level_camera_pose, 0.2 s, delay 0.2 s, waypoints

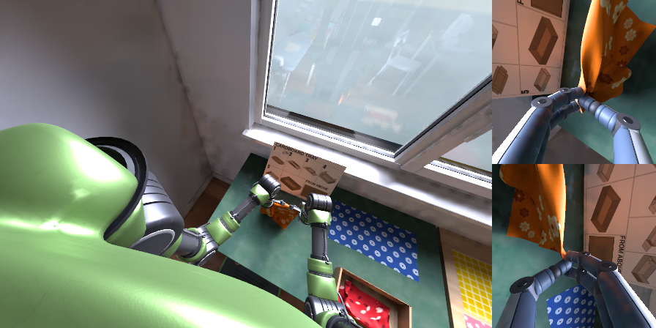R 294 843 289, 15 85 50, 32 -52 79, 0, tips 0 -13 142, 12 -4 145, -12 -9 142. L 128 842 358, 24 85 46, -32 52 -79, 0, tips 0 16 142, 12 5 144, -12 3 143. Base. Camera 1010, 0 83 56, 100 0 0
R573711322515585550532448579000t500500500i500500500m500500500 L532711339524585546468552421000t500500500i500500500m500500500 B500500500

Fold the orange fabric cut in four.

R575710325520585549540447575000t500520490i500482489m500488493 L535710346530585544460553425000t500479489i500516490m500516491 B500499500
